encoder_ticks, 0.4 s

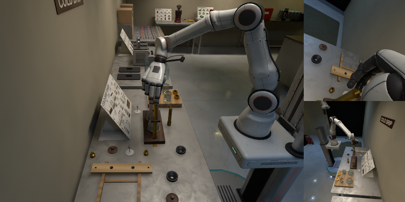R joints 35 19 102 14 85 -145, 525 -176 306, 3 -1 -100, 37 93 0, 30, tips 21 40 177, 33 92 178, 9 92 177, -14 57 94, -30 55 84. Torso joints 553. Base. Camera 618 702 840, -7 -85 -53, -100 6 3
2451,2262,3209,2202,3018,396,30,21,40,177,33,92,178,9,92,177,-14,57,94,-30,55,84,553,0,0,2048

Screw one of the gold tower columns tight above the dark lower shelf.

2416,2354,3079,2023,3222,178,18,21,47,176,33,85,178,9,86,178,-14,57,94,-30,55,85,553,0,0,2048
